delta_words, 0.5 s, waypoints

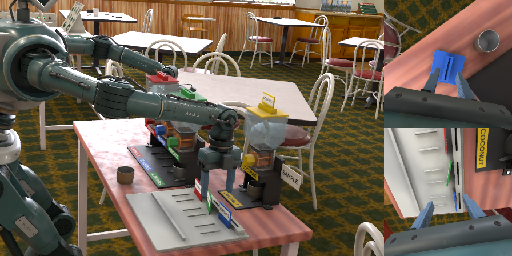R 115 565 1183, 1 100 -3, 88 0 48, 70. L -9 594 1820, 24 97 -10, -42 1 -91, 39. Base. Camera 667, 3 31 95, 100 -8 0

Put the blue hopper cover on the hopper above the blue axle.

R right 23 down 1 near 4 tipaway 1 cw 4 L up 1 tipaway 0 B500500500
